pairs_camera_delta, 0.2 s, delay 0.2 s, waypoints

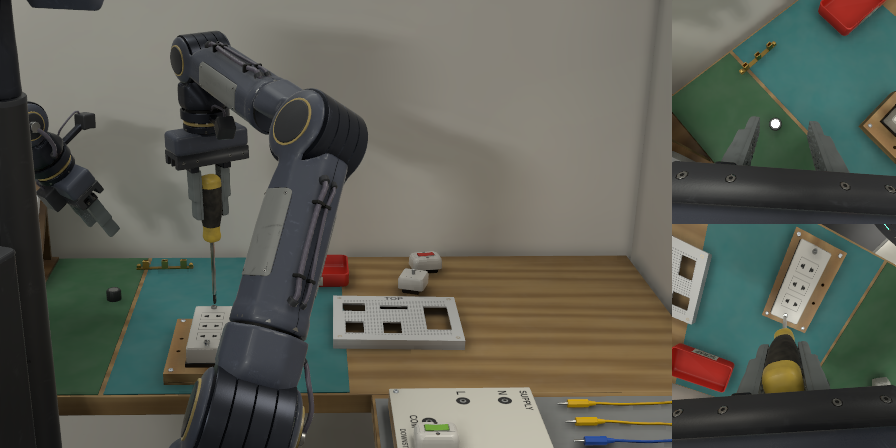R -184 -23 1528, 1 93 36, -86 19 -47, 29. L -374 -2 1657, 39 65 65, 70 26 -67, 50. Base. Camera 726, 0 -94 -35

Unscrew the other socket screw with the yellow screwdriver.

R: position x=+0 y=+0 z=+0 rotation rx=+0.1 ry=+51.1 rz=+19.4 grip=-29 | L: position x=+0 y=+0 z=+0 rotation rx=-0.1 ry=+0.1 rz=+0.1 | base forward=+0 left=+0 turn_left=+0.0
